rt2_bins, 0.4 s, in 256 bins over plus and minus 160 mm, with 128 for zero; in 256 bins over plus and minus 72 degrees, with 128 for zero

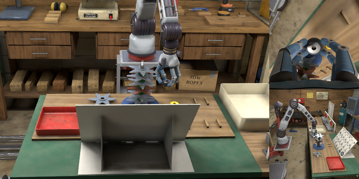R 743 83 111, 0 0 -100, 70 72 0, 34, tips 19 -25 145, 18 25 146, -18 25 146, -18 -25 146. Base. Camera 2215 -193 844, -88 7 -47, 7 100 3

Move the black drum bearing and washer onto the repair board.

0 123 136 75 128 128 127 216 128 127 129 128 128 129 128 129 129 128 128 129 128 128 128
